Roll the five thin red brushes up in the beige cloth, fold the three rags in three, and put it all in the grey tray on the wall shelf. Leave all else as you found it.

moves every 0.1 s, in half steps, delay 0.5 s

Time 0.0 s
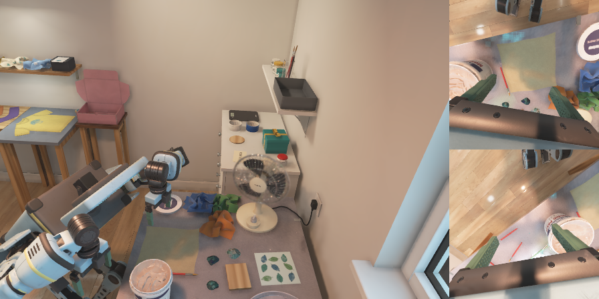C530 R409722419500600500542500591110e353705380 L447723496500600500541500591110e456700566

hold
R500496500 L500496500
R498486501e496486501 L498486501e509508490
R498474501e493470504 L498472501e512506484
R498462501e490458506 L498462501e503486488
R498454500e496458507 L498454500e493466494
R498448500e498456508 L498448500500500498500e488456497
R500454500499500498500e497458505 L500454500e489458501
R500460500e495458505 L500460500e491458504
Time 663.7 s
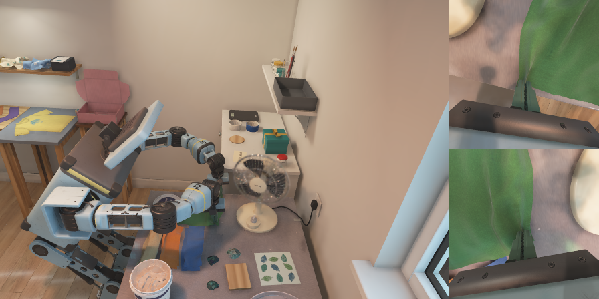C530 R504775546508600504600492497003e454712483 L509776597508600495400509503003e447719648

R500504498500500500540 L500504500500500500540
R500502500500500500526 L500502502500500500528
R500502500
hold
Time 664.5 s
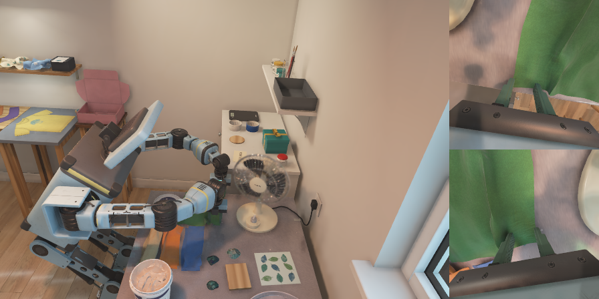C530 R504775546501600505600499497046e454713484 L509776597501600495400501503046e448719646

R498478500501500502500 L497478497
R495478497 L493478496500500502500
R486478497 L487478495
R478478497 L481480493498500500500
R472482495502500500500e498476473 L473482491498500500500
R470486495e498480473 L469486490
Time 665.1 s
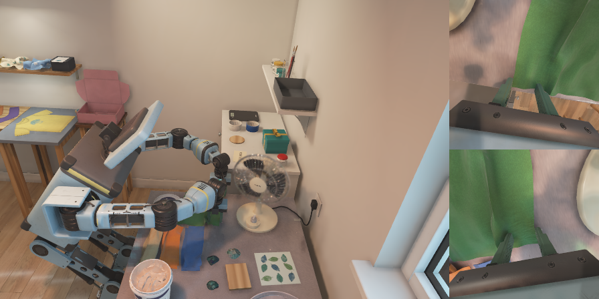C530 R504774546501600505600499497046e454711484 L509775597500600495400500503046e448718647

R468494496 L466494489e492490515
R467502494 L466502489
R467506494 L463506491
R468508494 L465508491
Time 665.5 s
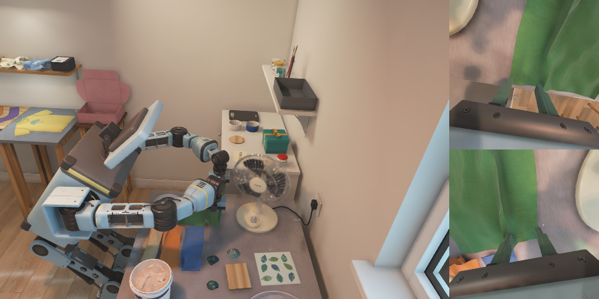C530 R500769545500600505600500497046e454708479 L505770595500600494400500503046e447716649

R480508497 L477506494
L492504498
hold
hold
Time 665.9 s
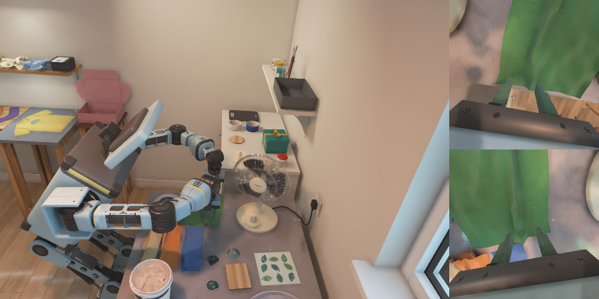C530 R493768544500600506600500497046e454706474 L498769593500600494400500503046e445715652

R510502500500500500490 L508504500
R521508499 L516508500
R521514499 L516512500
R515516499 L511516499
